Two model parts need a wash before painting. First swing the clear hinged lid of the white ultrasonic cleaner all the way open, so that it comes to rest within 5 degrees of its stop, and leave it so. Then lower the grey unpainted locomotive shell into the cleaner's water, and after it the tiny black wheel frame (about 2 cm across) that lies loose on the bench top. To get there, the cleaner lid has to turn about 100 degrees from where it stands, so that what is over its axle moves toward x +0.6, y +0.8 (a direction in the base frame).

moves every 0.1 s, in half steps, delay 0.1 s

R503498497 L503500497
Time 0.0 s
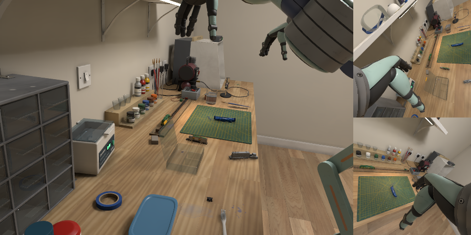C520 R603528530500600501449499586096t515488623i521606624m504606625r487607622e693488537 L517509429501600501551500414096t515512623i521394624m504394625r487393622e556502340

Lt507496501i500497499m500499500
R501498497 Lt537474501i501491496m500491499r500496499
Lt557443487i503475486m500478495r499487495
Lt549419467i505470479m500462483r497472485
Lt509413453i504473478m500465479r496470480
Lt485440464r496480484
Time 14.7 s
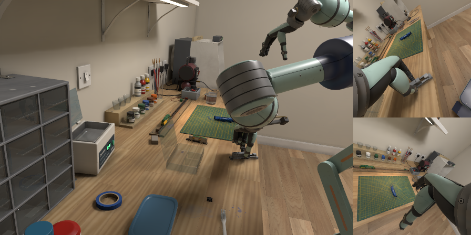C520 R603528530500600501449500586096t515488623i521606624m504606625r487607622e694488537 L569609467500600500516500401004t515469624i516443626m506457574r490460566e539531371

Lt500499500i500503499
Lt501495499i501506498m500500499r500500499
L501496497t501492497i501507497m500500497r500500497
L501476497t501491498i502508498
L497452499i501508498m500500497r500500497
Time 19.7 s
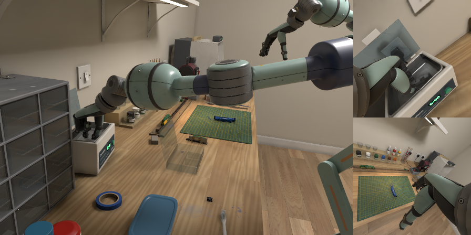C520 R603528530500600501449500586096t515488623i521606624m504606625r487607622e694488537 L439595445493600502596507472002t515468625i516445626m506455564r490458557e535532390

hold
hold
hold
hold
hold
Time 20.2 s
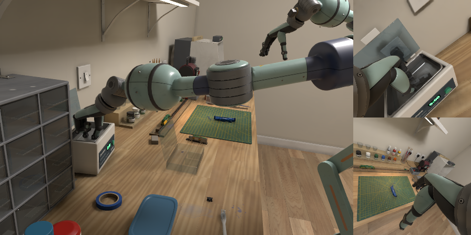C520 R603528530500600501449500586096t515488623i521606624m504606625r487607622e694488537 L439595445493600502596507472002t515467625i516445626m506455564r490458557e535532390

L506500498
hold
hold
Lt501491498i502510497
Lt501494498i501506498m500500502r500500502
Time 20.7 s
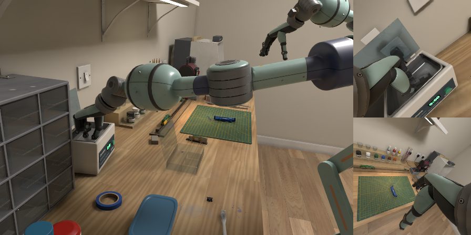C520 R603528530500600501449500586096t515488623i521606624m504606625r487607622e694488537 L439595445493600502596507472002t515467625i516445626m506455564r490458557e535533390

Lt501499499i500496499m500500506r500501505
Lt501503500i499490500m500500506r500501505
Lt500504500i499490499r500501506
Lt500504500m500500502r500501504
Lt500502500m500500502r500501503
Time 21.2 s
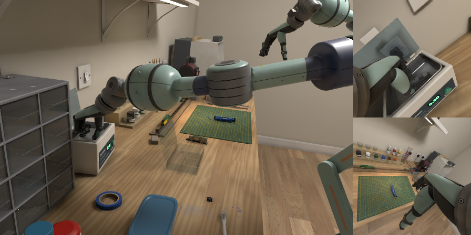C520 R603528531500600501449500586096t515488623i521606624m504606625r487607622e694488537 L439596445493600502596507472009t515470624i515436626m506455571r490459564e535533390

Li500499500
L505494496m500500502
L505474496
L506450498i500501500m500501501
L504430498m500501501
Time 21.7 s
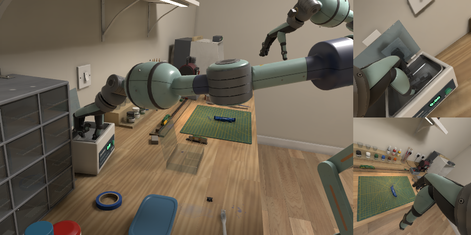C520 R603529531500600501449500586096t515488623i521606624m504606625r487607622e694488537 L438593445493600502596507471011t515472624i515435625m506456573r490460566e535532390

L507422497
L520420496
L539422494
L564434492
L581448492
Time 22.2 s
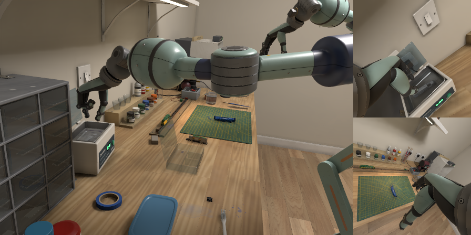C520 R603529531500600500449500586096t515488623i521606624m504606625r487607622e694488537 L444573445493600502596508472011t515472624i516435625m507457574r490460566e535524382

L574466490502502499500
L553478493
L529490496
hold
hold
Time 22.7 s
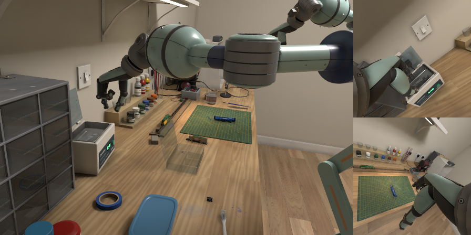C520 R603528530500600501449500586096t515488623i521606624m504606625r487607622e694488537 L457567444492600503595508471011t515472624i516435625m507457574r490460566e538517368

L503500497
hold
hold
hold
hold
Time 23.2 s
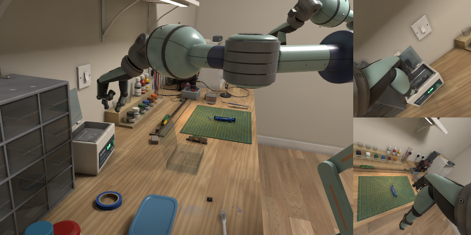C520 R603528530500600501449500586096t515488623i521606624m504606625r487607622e694488537 L457567444493600503595508471011t515472624i516435625m507457574r490460566e538517368

Lt500501500i499498500
Lt500509502i499488502
Lt500524502i499473502
Lt500533500i500467499
Lt500531497i501473496
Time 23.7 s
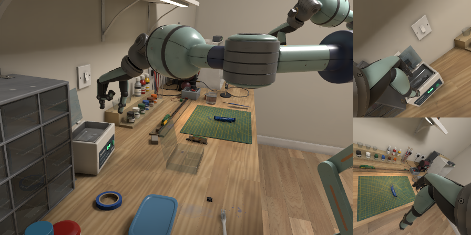C520 R603528530500600501449500586096t515488623i521606624m504606625r487607622e694488537 L457567444493600503595508471037t515488627i514415628m507457574r490460566e538517368

hold
hold
hold
hold
L523500484500498500500t500492501i500503501
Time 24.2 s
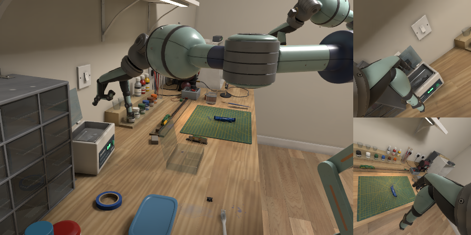C520 R603528530500600501449500586096t515488623i521606624m504606625r487607622e694488537 L457567444493600503595508471072t515512623i515395624m507457574r490460566e538517368

L547504467t500488502i500507502
L570504451499496498500t500487501i500510501
L586506442501496497500t500490498i500510500
L594506436501494497500t500490492i500510496e530464448
L598508434500494496500t500490486i500510492
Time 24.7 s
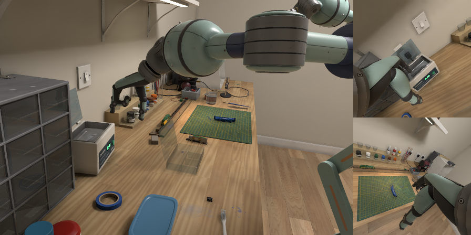C520 R603528530500600501449500586096t515488623i521606624m504606625r487607622e694488537 L473569434494600502596507474049t515496623i515407625m507457574r490460566e544509356

L597508437500496496500t501490485i500510487
L596510435498496496500t501492489i501509486
L596510435498496496500t501491495i501508491
L595510438498496496500t501490498i501509496
L593518439500494496500t500496500i501509499
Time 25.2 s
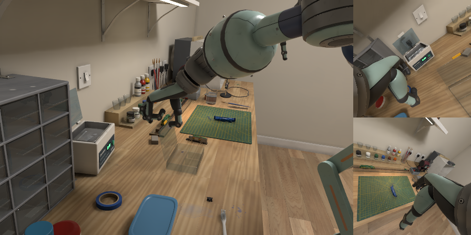C520 R603528530500600500449500586096t515488623i521606624m504606625r487607622e693488537 L498571418496600501597504478025t517480607i516424608m507457574r490460566e558495340

L589528443500494496500t500499500i501505500
L582542448498496496500i500503500e518500486
L574552453498496496500t500499500e507512491
L564564462t500498500
L555572470499496498500t500499499i500502499
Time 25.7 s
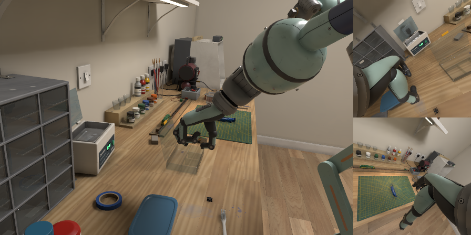C520 R603529530500600500449500586096t515488623i521606624m504606625r487607622e694488537 L519582405498600501598502483018t517477607i517432608m507457574r490460566e571489331

L549578477t501497499i501504499m500500497r500500497
L543578479499498498500t501500500i500501500m499500500r500499500
L534566483501498497500t500499500i500499500m500500501r500500501
L525546487499498498500
L513526490
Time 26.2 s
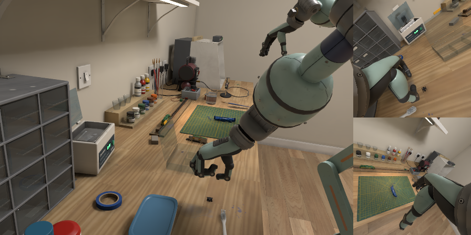C520 R603528530500600501449500586096t515488623i521606624m504606625r487607622e694488537 L530600400499600501599501485015t517475606i517433607m506457574r490460566e567496332

hold
L501500497
hold
hold
hold
